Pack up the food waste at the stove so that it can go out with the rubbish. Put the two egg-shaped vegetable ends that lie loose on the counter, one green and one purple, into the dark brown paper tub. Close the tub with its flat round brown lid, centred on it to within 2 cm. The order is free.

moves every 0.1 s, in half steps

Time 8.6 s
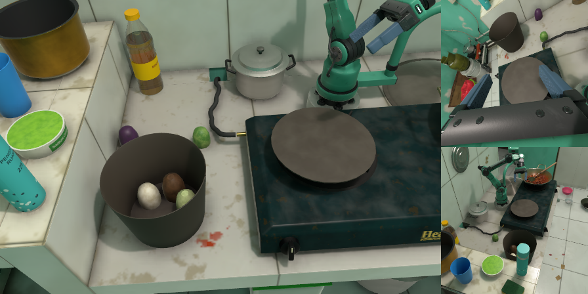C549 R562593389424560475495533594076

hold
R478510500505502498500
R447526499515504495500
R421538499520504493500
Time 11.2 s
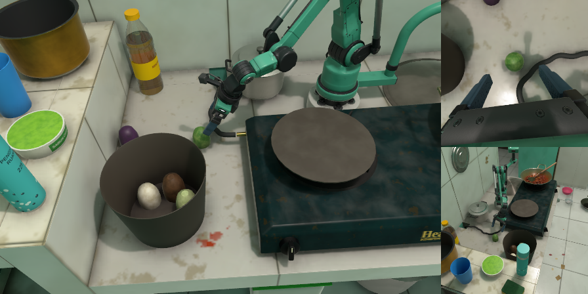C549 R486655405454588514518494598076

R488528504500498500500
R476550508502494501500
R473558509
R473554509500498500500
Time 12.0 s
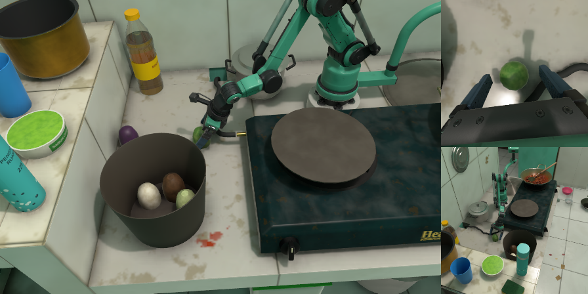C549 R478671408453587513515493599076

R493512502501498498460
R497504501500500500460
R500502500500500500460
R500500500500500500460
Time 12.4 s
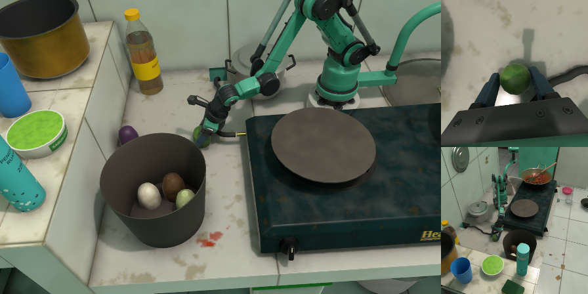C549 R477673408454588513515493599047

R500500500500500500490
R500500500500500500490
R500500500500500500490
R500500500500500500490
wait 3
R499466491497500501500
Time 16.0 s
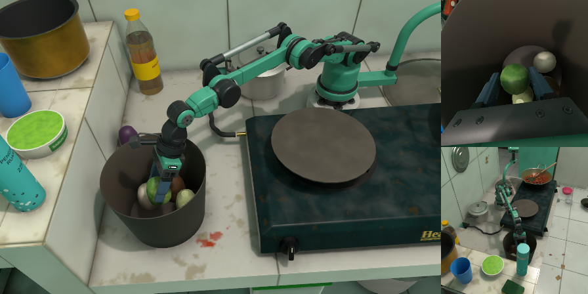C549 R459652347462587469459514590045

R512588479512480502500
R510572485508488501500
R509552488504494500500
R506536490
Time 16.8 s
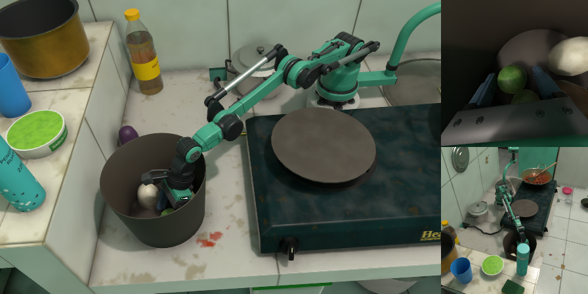C549 R462670343464588470451510586058

hold
hold
R493466512503510503500
R486432525505520508500
R483414534505526515500
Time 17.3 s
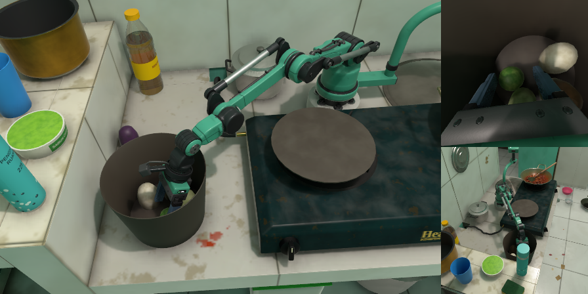C549 R460662346460588474457506590058

R478406541506528517500
R475406548507530520500
R469408557508532524500
R465416568506534528500
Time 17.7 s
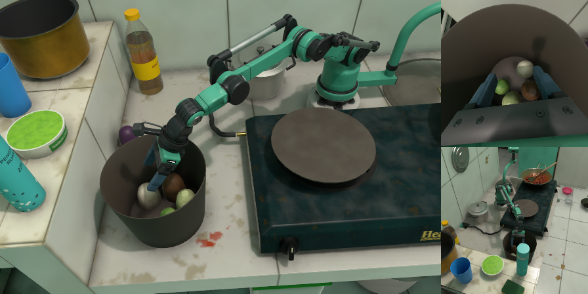C549 R455642356442581489478497597058

R461428577504534529518
R456448586504534529500
R452466595501536530500
R453488600499536530500
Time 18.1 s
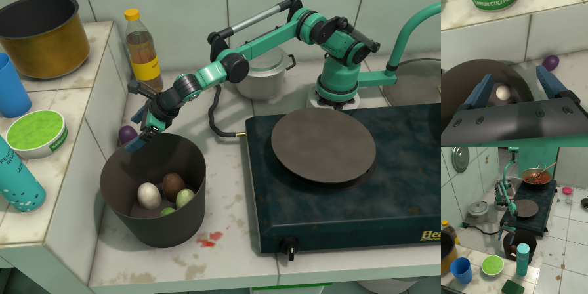C549 R445630375426566508505493600075

R455504600497534529500
R458518597496532526500
R459530596495532528500
R461540590495532530500
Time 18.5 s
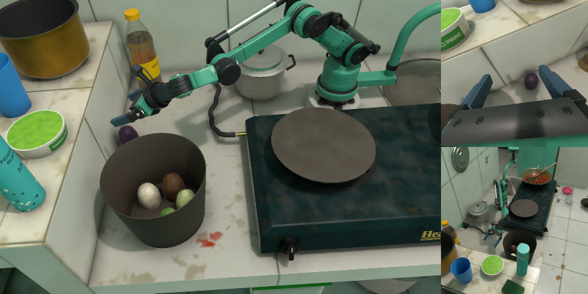C549 R437632394418552524527498596076

R467546579493530529500
R476544557494522528500
R483538534498516523500
R492522516499508513500
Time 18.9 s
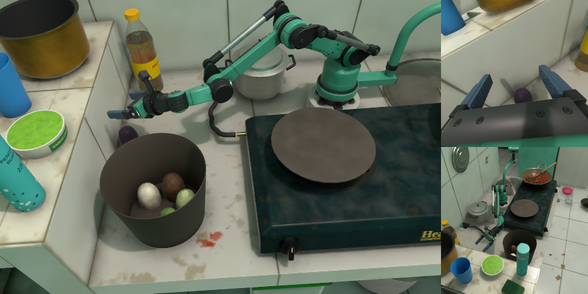C549 R430643409415534540545511588076

R499506504
hold
hold
R497530497
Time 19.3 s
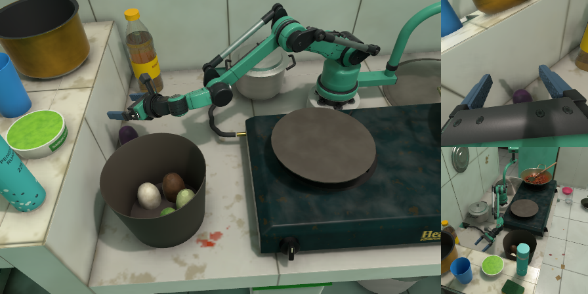C549 R430643410414533540546512588076

R493562495
R491570495
R491568495499500497500
R493554495
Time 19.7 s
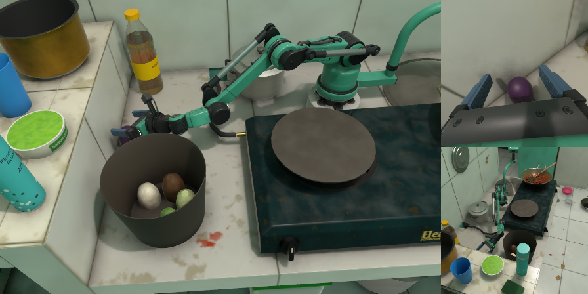C549 R428659409415533540546512588076

R496538499
R496530499
R496526499
R498516499
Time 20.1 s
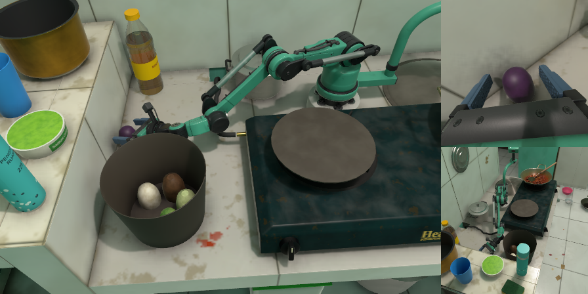C549 R427665409415534540546512588076

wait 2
R500498500500500500497
R500500500500500500496
R500500500
hold
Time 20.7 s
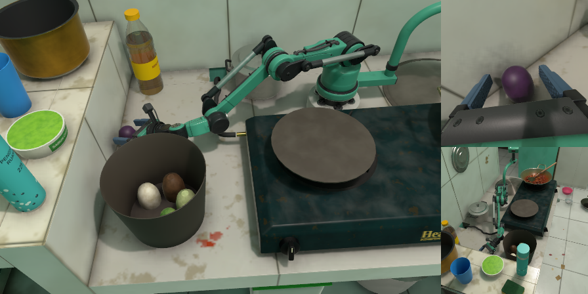C549 R427665409415534540546512588072

hold
R500500500500500500497
hold
R500500500500500500497
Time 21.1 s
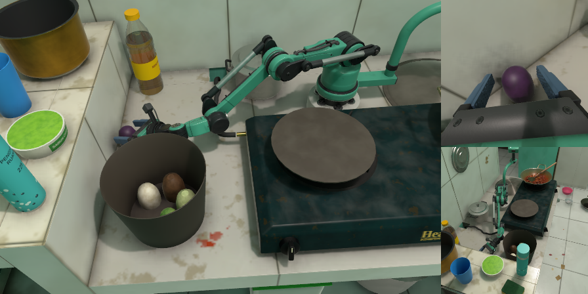C549 R427665409415534540546512588066

hold
R500500500500500500497
hold
R500500500500500500497
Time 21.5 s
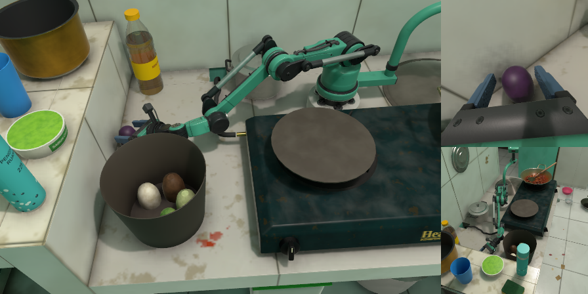C549 R427665409415534540546512588063

hold
R500500500500500500497
hold
R500500500500500500497
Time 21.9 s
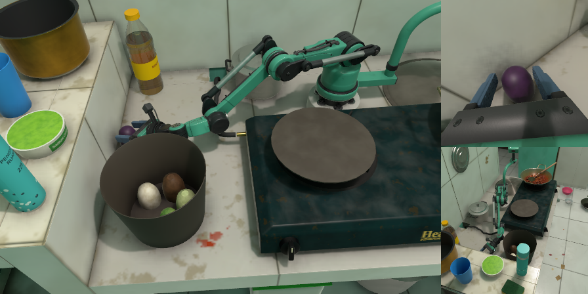C549 R427665409415534540546512588054

hold
R500500500500500500497
hold
R500500500500500500497
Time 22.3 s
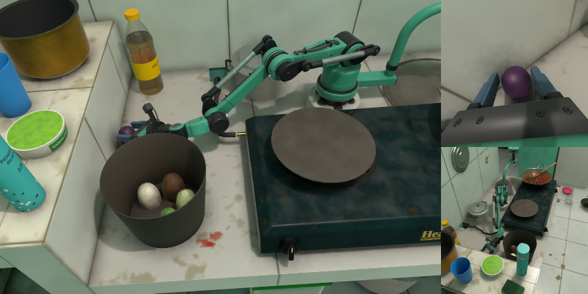C549 R427665409415534540546512588049

hold
R500500500500500500497
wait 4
R508500497
R514500492
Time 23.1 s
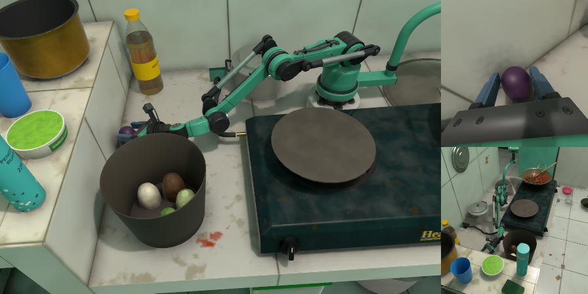C549 R428665408415533540546512588047

R516500491
R516500491
R516502491
R516502493500500500528
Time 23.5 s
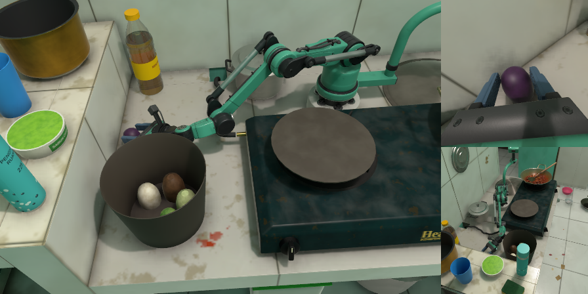C549 R431665406415533540546512588047

R510500495
hold
hold
hold
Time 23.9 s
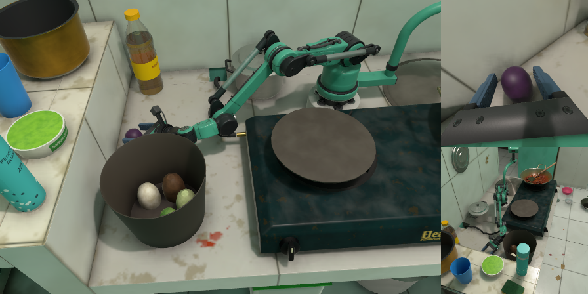C549 R432665406415533540546512588069

hold
hold
hold
R497512501495500496500
R493526502493498491500
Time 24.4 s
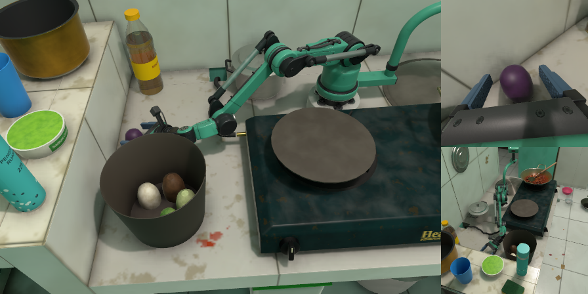C549 R432667406415536539546513588075

R493530502492496488500
R496524500493496491500
R496514499496498494500
hold
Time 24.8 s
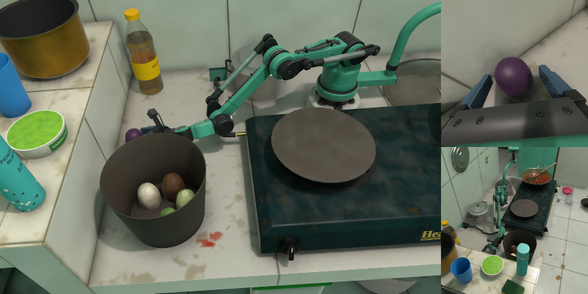C549 R431671406417542536545514588075

R500500500
R500500500500500500460
R499500502500500500460
R499502502500500500460
hold
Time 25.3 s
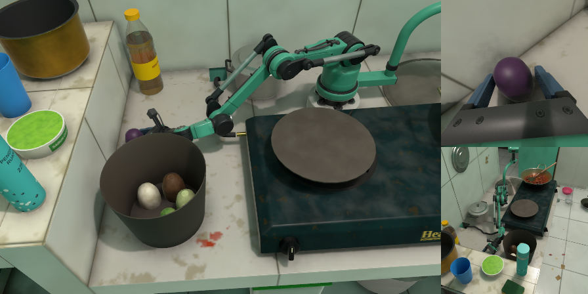C549 R431672406417543536545514588056

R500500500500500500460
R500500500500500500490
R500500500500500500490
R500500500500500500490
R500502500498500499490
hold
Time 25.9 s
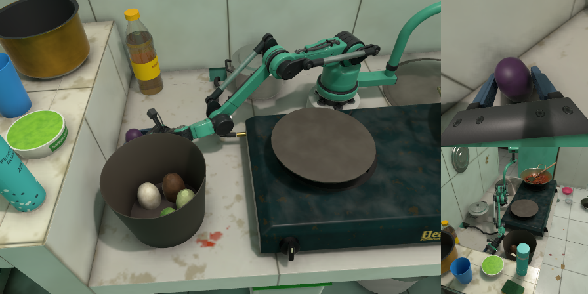C549 R431671406417543536545514588051

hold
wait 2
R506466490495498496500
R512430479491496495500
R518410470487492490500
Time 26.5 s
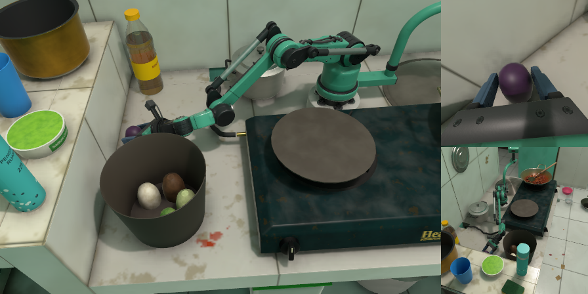C549 R433662403418547532544516589052

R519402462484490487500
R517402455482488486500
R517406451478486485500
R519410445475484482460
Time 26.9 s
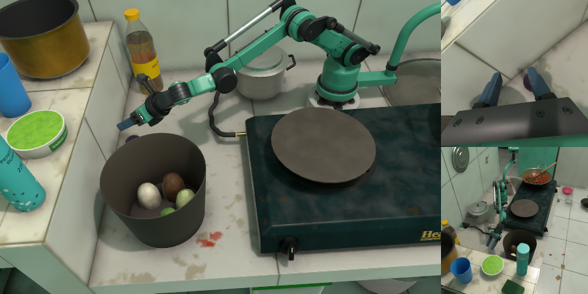C549 R437641393422560516537525589041

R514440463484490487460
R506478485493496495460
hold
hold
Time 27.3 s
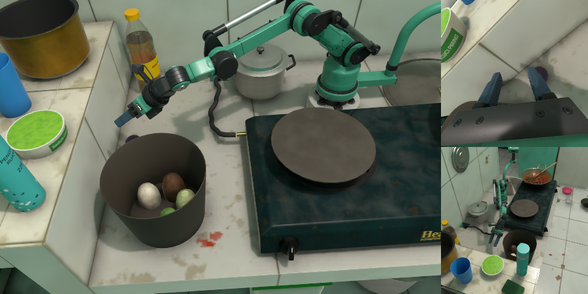C549 R438635390424564510536529589041

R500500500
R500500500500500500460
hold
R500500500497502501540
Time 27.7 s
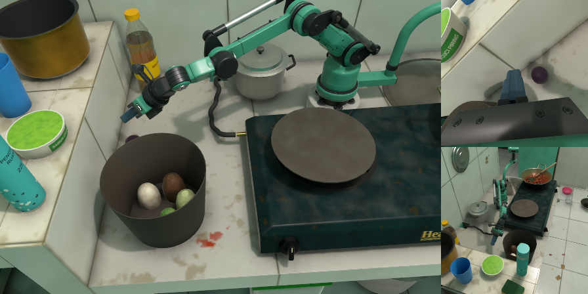C549 R438635390424564510536529589000

R501504503486514503540
R503510508474526505540
R503514510467534507540
R501514513462538509540
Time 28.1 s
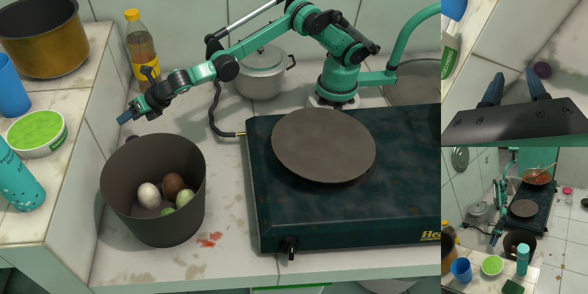C549 R438637391424563512548544576034

R501514513461540511540
R503514514461540513524
R503516514460540515500
R502516516460540515500
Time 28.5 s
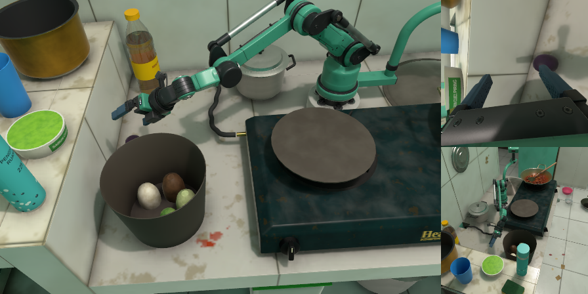C549 R439641394422560517561570537076

R502516516460540515500
R503518514460538515500
R504520512457538516500
R505520510457536516500
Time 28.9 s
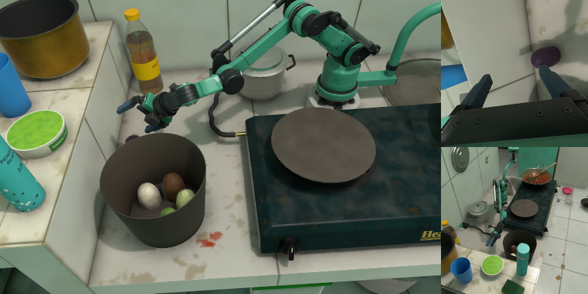C549 R440645397421557522557582496076

R505518510457536516500
R503518508457534516500
R504518506456534515500
R504518506454534514500
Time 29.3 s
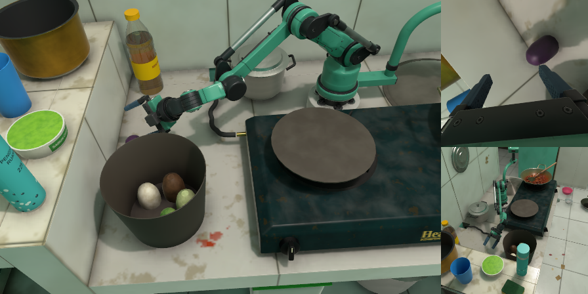C549 R441648399420555524544581461076

R503518503454532514500
R501516503454532514500
R502512501452530514500
R501510498452530514500
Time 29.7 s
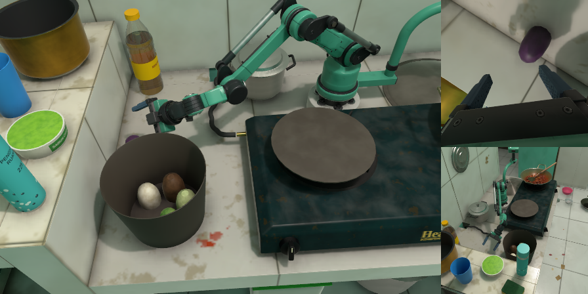C549 R441652399420555523520561423076

R501508498453530512500
R499506497451530509500
R497504497451530511500
R498502495453530512500
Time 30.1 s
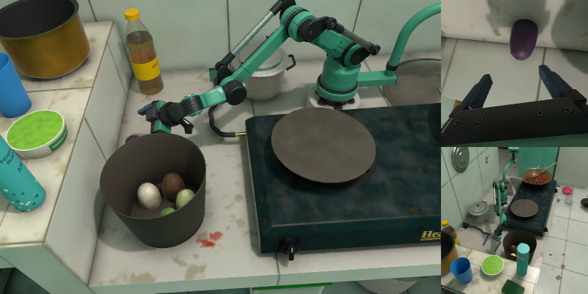C549 R441653399420556521496530405076

R498500495453530510500
R495498496456530509500
R496498499465524508500
R499500497474518507500
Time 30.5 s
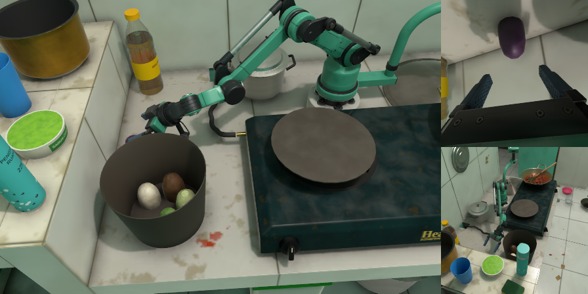C549 R440653398421557520476500403076

R501500498486510503500
hold
hold
R488526504
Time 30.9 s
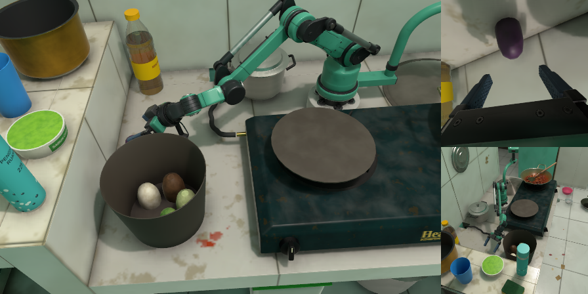C549 R440654398421557520473496404076

R476554506
R473564504
R475560503
R479546505
